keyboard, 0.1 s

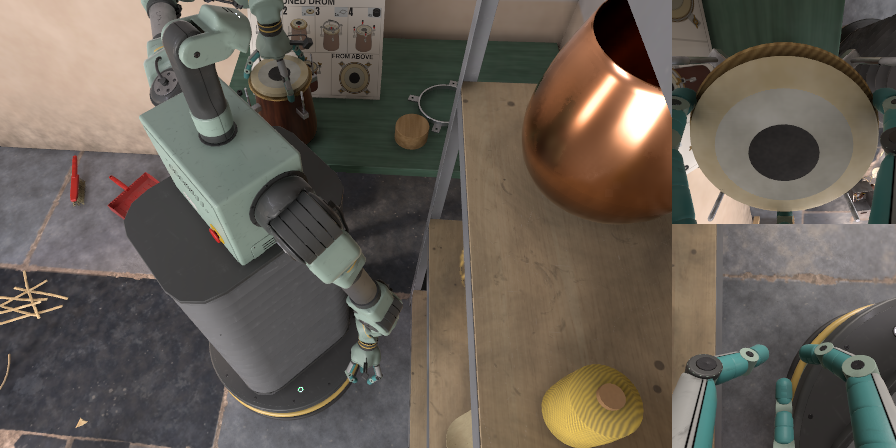R 17 1506 370, -10 91 -41, -82 15 55, 36, tips 0 -26 146, 22 13 147, -22 13 147. L -193 866 1020, 1 100 0, 38 0 -92, 142, tips 0 93 140, 80 -46 140, -81 -46 140. Base. Camera 1839, -4 85 53, 100 4 0

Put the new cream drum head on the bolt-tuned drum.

L> f1
